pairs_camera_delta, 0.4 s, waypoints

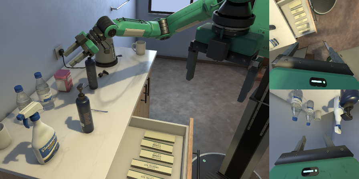R -276 -132 841, -77 63 3, 53 67 -52, 62. L 177 -12 438, 1 81 58, 73 40 -56, 110. Camera 850, 0 -81 -58

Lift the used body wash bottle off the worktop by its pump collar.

R: position x=+19 y=+45 z=-21 rotation rx=+24.0 ry=-1.0 rz=-23.6 | L: position x=+0 y=+0 z=+0 rotation rx=+0.0 ry=-0.1 rz=+0.1
